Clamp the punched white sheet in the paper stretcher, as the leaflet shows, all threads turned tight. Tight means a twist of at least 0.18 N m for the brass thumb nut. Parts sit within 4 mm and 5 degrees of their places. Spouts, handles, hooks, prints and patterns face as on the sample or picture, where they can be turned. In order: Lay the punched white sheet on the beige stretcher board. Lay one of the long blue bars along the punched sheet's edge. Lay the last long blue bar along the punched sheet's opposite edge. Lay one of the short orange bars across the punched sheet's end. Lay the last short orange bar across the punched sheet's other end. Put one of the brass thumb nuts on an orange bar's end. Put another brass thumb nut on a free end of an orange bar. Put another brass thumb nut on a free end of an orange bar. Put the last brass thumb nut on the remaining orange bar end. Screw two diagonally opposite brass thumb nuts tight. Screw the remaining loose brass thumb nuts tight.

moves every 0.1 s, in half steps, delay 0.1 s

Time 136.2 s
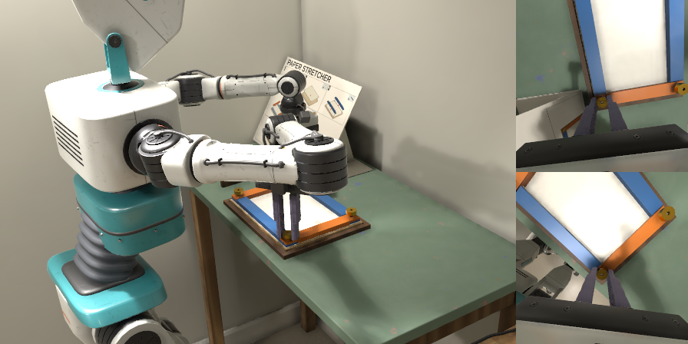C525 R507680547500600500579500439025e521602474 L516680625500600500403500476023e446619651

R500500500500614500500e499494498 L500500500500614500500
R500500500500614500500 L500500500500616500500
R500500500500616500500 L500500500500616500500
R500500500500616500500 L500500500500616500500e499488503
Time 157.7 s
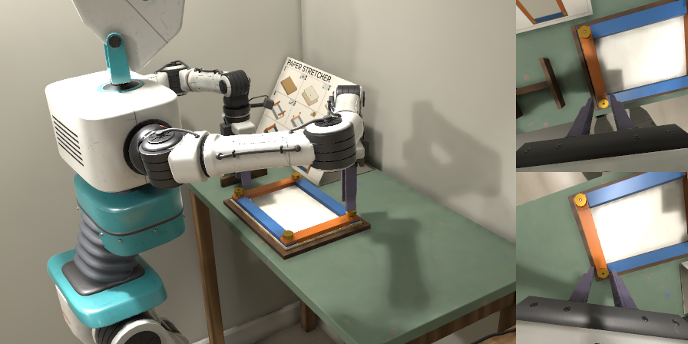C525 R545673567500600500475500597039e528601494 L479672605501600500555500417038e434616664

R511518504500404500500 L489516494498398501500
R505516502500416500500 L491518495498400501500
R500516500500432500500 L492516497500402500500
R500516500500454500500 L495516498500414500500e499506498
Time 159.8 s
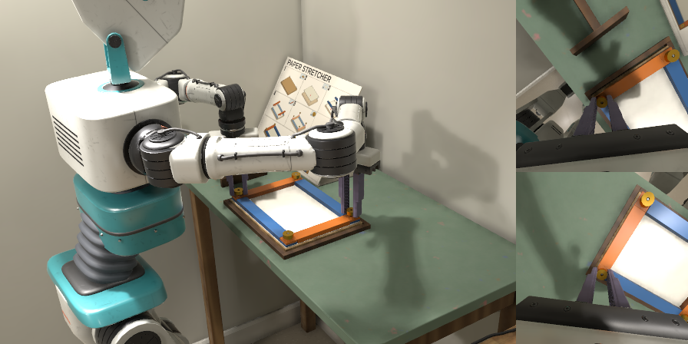C525 R546679568499600500435500576024e528605496 L476679604500600500599500487024e433621664

R502500499499610498500 L497500499500610500500
R502500499499614498500 L497500499500614500500
R502500499499616498500 L497500499501614502500
R501500497499616498500 L498500501501616502500
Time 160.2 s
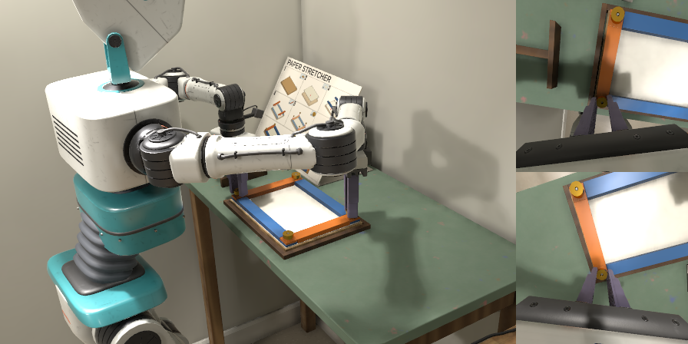C525 R546679568499600500514500599024e528604496 L476679604501600500556500417024e433620665

R501500497499616498500 L498500501501616502500
R501500497499616498500e500492500 L498500501501614502500e503484501
R501500497500614500500 L498500501501614502500
R501500497500614500500 L498500501500616500500
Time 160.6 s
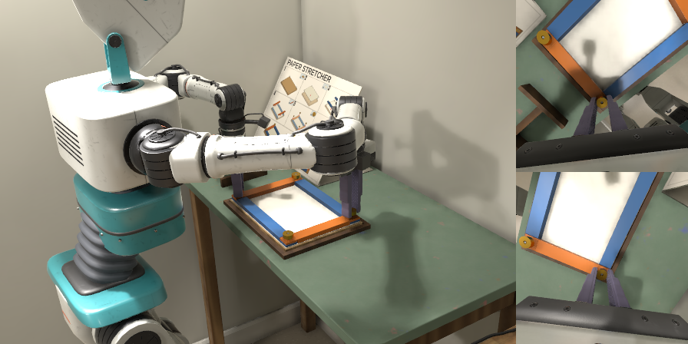C525 R546679568500600500585500552024e528603495 L476679604500600500472500404024e433617665

R501500497499616498500 L498500501500616500500
R501500497497616499500e500494504 L498500501502616499500
R501500497498616501500 L498500501502614499500
R501500497500616500500 L498500501501614502500e502490499
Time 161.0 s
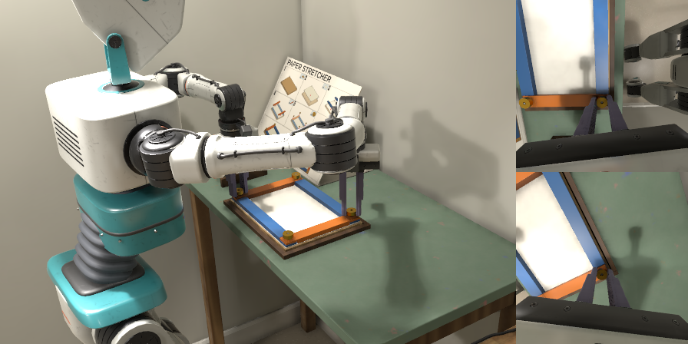C525 R546679568500600500595500468024e528602496 L476679604500600500408500460024e433617665

R501500497500616500500 L498500501501616502500
R499500498500616500500 L498500501502616499500
R499500498500614500500 L498500501502616499500
R499500498500614500500 L498500501500616500500
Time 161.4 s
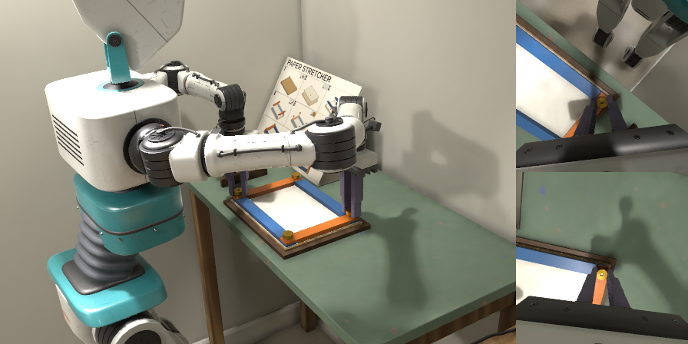C525 R547679568500600500536500407024e528602496 L476679604500600500411500546024e433615665

R499500498500616500500e499492503 L498500501500614500500e500488500
R499500498500616500500 L498500501500614500500
R499500498500614500500 L500500500500616500500
R499500498500614500500 L500500500501616502500
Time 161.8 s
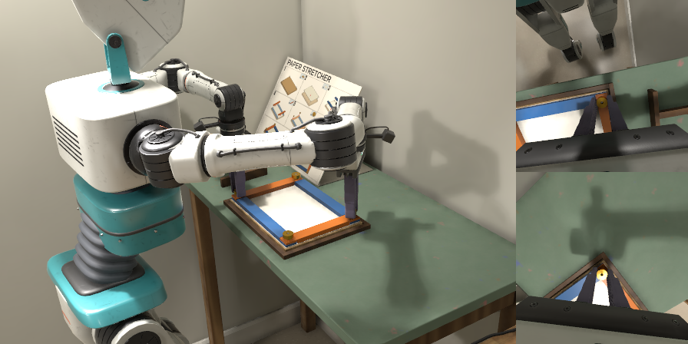C525 R547679568500600500451500413024e528601496 L476679604500600500478500598024e433613666

R499500498500614500500 L500500500501614502500
R500500500500606500500e500490504 L500500500500604500500
R500500500500588500500 L500500500499588498500
R500500500500552500500 L500500500500552500500
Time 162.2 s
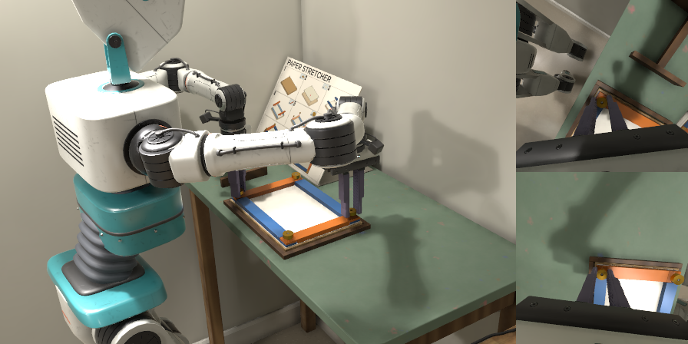C525 R546679568500600500404500473024e528600496 L476679604500600500553500585024e433613665

R500500500500518500500 L500500500500518500500
hold
hold
R500500500500500500510 L500500500500500500510
L500500500500500500509
